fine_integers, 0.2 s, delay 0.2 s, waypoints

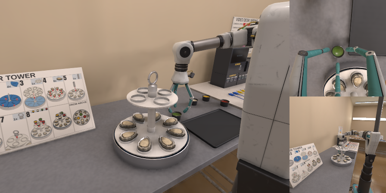R 410 -274 880, 0 0 -100, -73 68 0, 65, tips 0 -39 200, 34 19 200, -34 19 200. Base. Camera 14 366 1253, 65 -66 -38, -71 -71 1
41032,-27409,88034,-12533,28801,15,6504,0,-3896,19950,3372,1934,19961,-3385,1922,19993,0,0,0

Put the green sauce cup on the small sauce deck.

41009,-27413,87943,-12525,28803,10,6541,0,-3917,19953,3367,1924,19967,-3419,1932,19998,-18,41,-2
